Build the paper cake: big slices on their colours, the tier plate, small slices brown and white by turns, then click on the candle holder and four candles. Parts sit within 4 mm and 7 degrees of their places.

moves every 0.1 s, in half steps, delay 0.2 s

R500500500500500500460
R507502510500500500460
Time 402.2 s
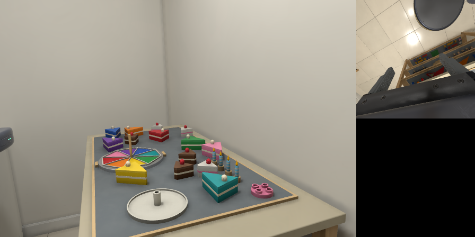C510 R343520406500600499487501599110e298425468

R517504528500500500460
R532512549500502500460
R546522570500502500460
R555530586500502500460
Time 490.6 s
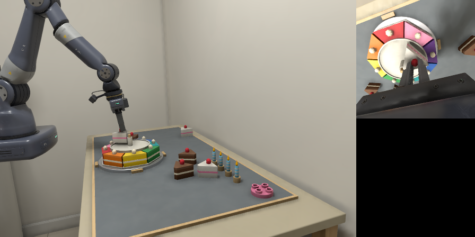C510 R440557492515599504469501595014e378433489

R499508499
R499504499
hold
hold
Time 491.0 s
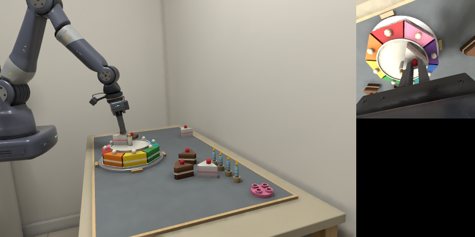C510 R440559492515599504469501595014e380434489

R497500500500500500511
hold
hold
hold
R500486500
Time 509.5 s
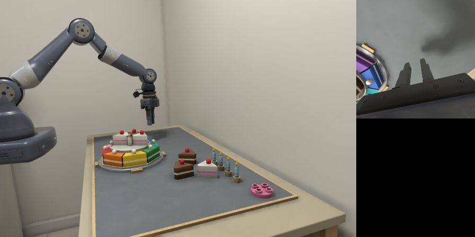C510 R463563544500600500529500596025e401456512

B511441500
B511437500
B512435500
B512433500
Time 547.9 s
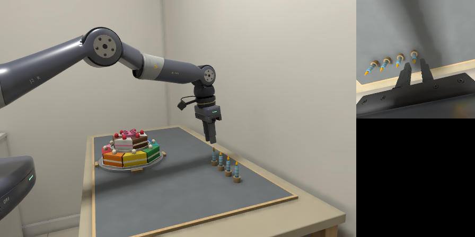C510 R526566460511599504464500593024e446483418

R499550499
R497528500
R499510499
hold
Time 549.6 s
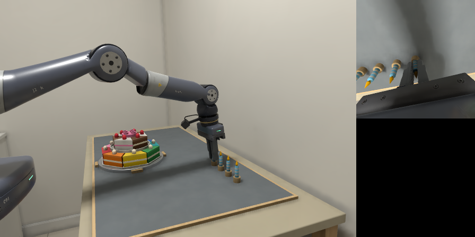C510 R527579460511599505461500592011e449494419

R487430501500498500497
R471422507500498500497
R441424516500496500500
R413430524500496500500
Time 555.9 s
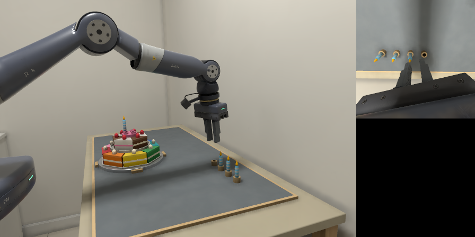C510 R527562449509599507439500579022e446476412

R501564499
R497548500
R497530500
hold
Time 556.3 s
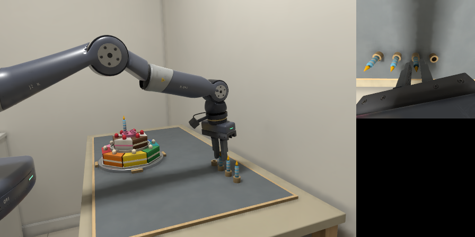C510 R531578448509599507439500579022e452491412

R499500499
hold
hold
hold
hold
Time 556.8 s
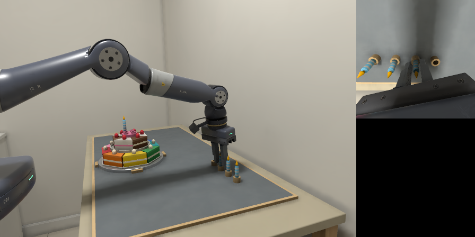C510 R531580448510599507439500579022e452492412

hold
R496496498
hold
R499498499
hold
R499498499500500500495
hold
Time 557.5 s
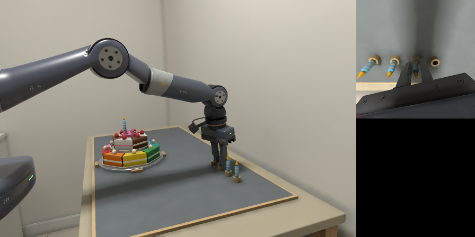C510 R530580448510599507439500579022e452491412

hold
R499498499500500500495
hold
R499498499501500499496
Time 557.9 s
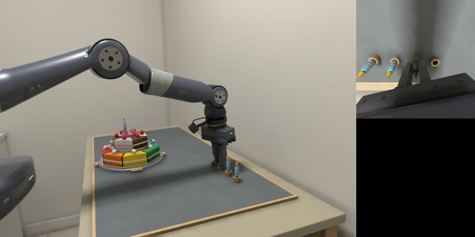C510 R531580448510599507439500579017e452491412

hold
R497498497500500500500
R499494499500500500497
R499474499
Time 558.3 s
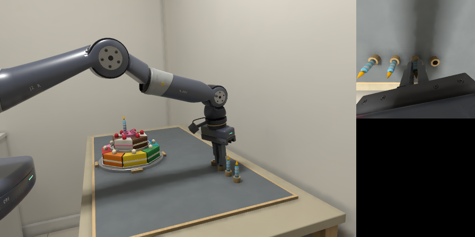C510 R531580448510599508439500579011e452491412

R499450499
R492432500
R481426504500498500500
R456426514500492500500
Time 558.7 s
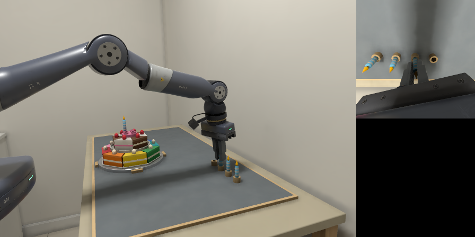C510 R531574448510599508439500579011e451488411

R426434523500488500500
R401442532500486500500
R385446538499484501500
R378450542499482501500
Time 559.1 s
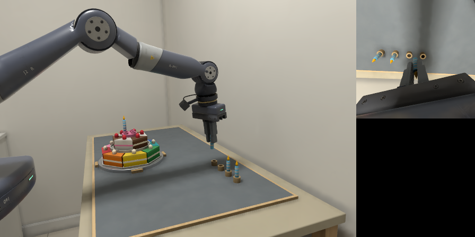C510 R521559451510599508435500576011e444471412

R375456542500482500500
R375460542501482501500
R375462542500482503500
R375464542499482501500
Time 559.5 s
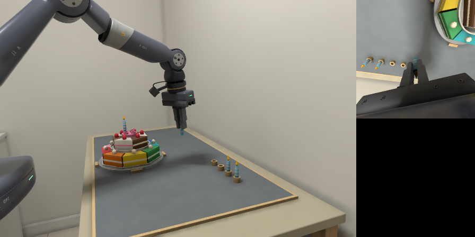C510 R496549461509599509426501567011e427451414

R373466542500482500500
R377470541501482501500
R390476537501484501500
R408490531501486501500
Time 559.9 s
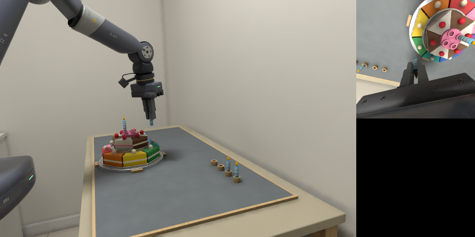C510 R465540472508599510416501554011e407438414

R428504523499488501500
R456522514
R479538506
R494542500501498501500
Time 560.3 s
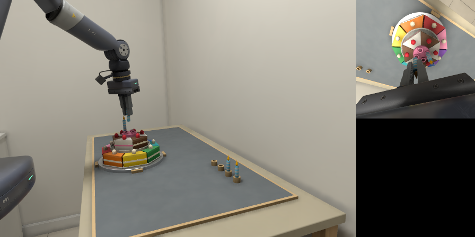C510 R447540479506599510411501546011e400436416

R500534497
R501518499
hold
hold
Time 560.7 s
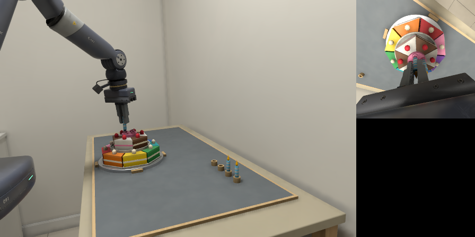C510 R445547479506599510411500545011e402438419

hold
R500502497
R500506497
R500506497
R499506499
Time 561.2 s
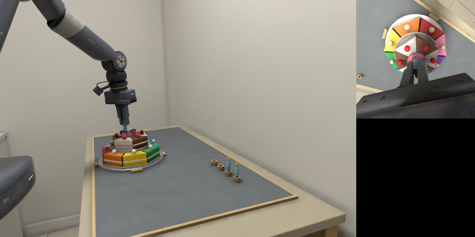C510 R445548479506599511411500545011e402438419

R499508499
R499510499
R500510497
R499512496
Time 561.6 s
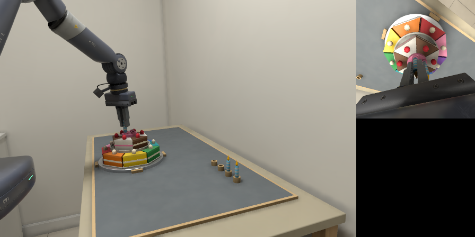C510 R445550479506599511411500545011e403439420

hold
R497506497
R497500497
R497494497
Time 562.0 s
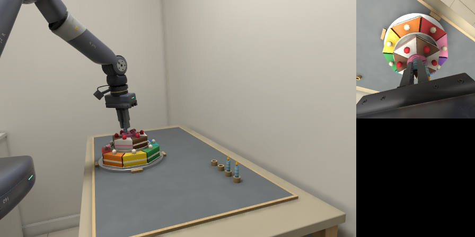C510 R445551479506599511411500545011e403439420

hold
hold
R499494496500500500507
hold
hold
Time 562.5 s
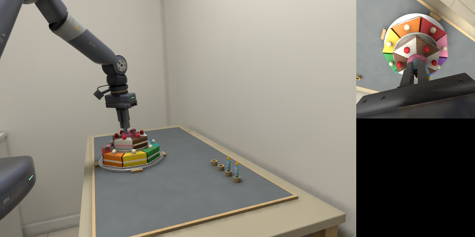C510 R445551479506599511411500545011e403439420

hold
R500492500
R499472499
R499452499
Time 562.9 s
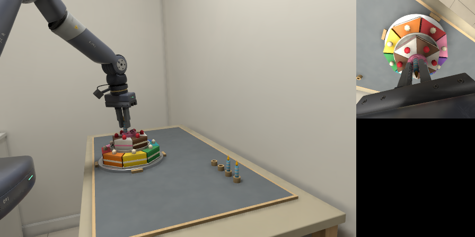C510 R445551479506599511411500545018e403439420

R499438499
R504434496500500500504
R525450485500502500500
R552470474
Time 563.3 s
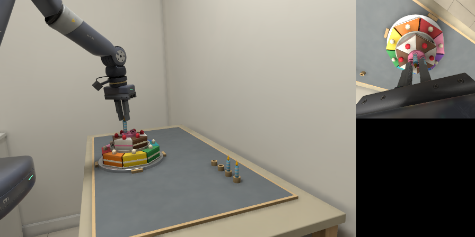C510 R445542479506599511411500545018e400436416

R581490460500504500500
R601506450500506500500
R614518443500508500500
R620526441500508500500
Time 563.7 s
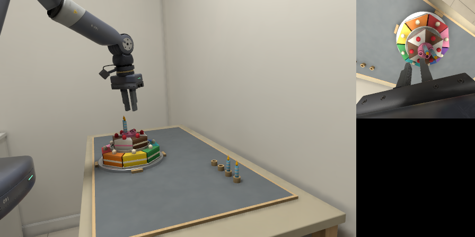C510 R456534474506599511412500547022e403435413

R620532441501506499500
R620534441500506497500
R620534441499508499500
R620536441500508500500
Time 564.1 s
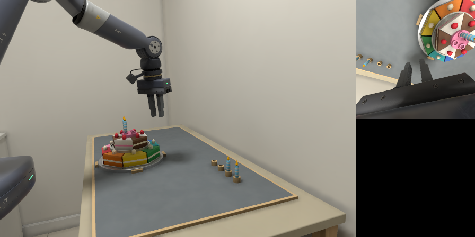C510 R482540462506599511414500551022e418442411

R615540442501508499500
R615544442500506497500
R614548443500506497500
R605556449499506499500
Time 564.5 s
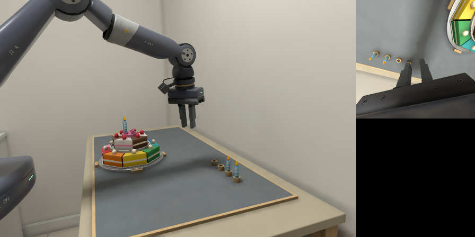C510 R511550447507599510417500556022e439460407

R586566458499506499500
R560572471501504499500
R530576486501502499500
R509578495
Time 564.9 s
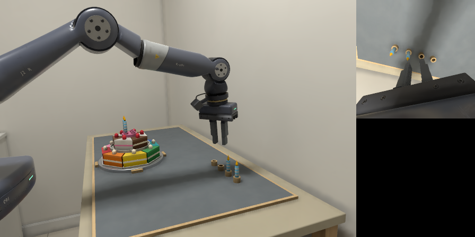C510 R532563437507599509420500560022e452483404

R499562501
R497538500
R497516500
hold
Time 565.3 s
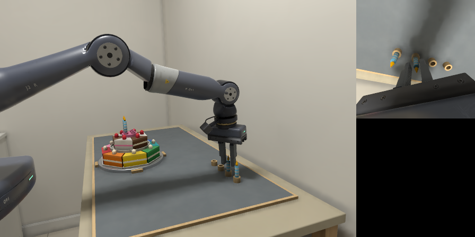C510 R535577436507599509420500560022e455490405

hold
R499498499500500500495
hold
hold
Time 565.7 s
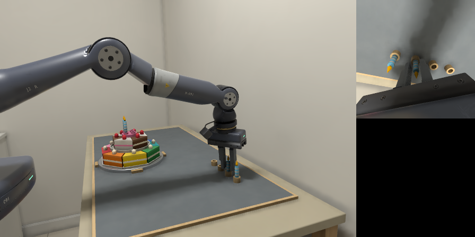C510 R535580436508599509420500560020e455492405

R497498497500500500495
hold
R499498499501500499497
hold
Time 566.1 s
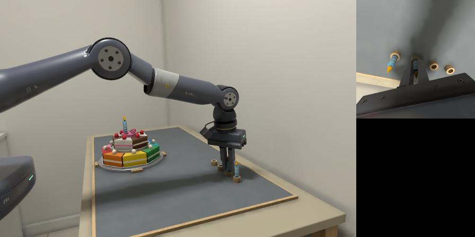C510 R535580436507599509420500560012e455492405

R499498499500500500497
R499498499500500500497
R499482499500500500497
R499460499
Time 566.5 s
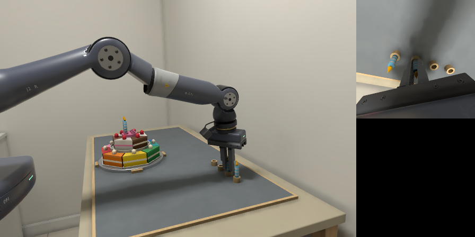C510 R535580436508599510420500560011e455491405

R496438501
R487426504
R468422516
R445428529500502500500
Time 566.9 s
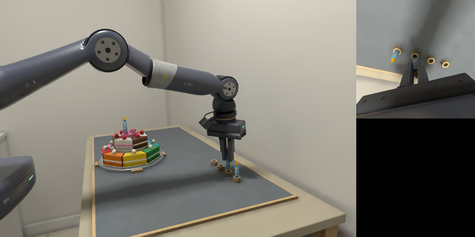C510 R534568436508599510420500560011e453484405

R423432544
R407436553500502500500
R399440559500504500500
R393444561
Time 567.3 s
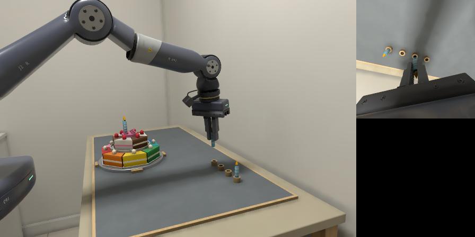C510 R519554446508599509421501561011e441464408

R390448564499502501500
R389452565500504503500
R386454565501504501500
R386456565
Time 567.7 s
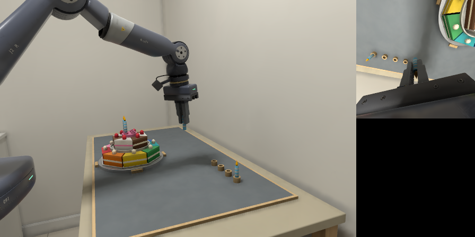C510 R498544458509599509422501563011e429452411

R386462565500502500500
R386472565500504500500
R393486561501504501500
R402502556
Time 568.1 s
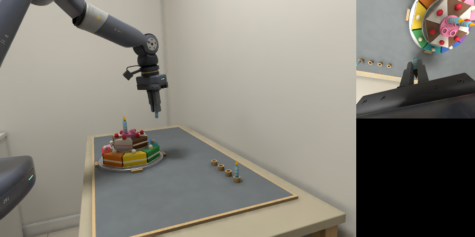C510 R474535473509599509424501565011e414442415

R418530547500502503500
R436556537
R458562523
R480550511
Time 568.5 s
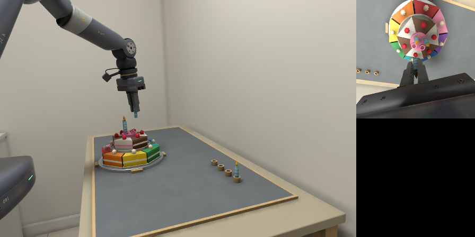C510 R454539485508599509425500567011e404439420

R493528501
hold
R500500497
hold
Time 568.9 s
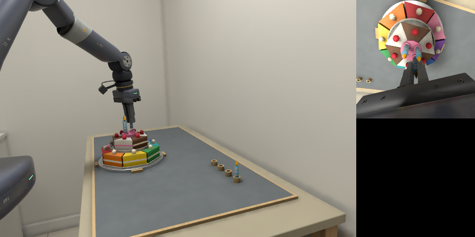C510 R450548488508599509425500567011e404443425

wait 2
R500500500
R500504500
R500506497
R500506497
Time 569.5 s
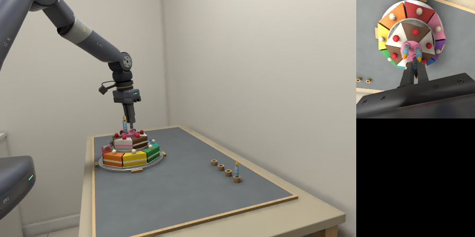C510 R450549488508599509425500566011e405443425

R500508497
R499510499
R497512497
R499514499
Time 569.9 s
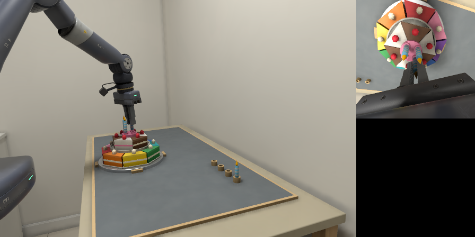C510 R450550488508599509425500566011e405444426

R499508499
hold
R499502499
R500496497
R500494497
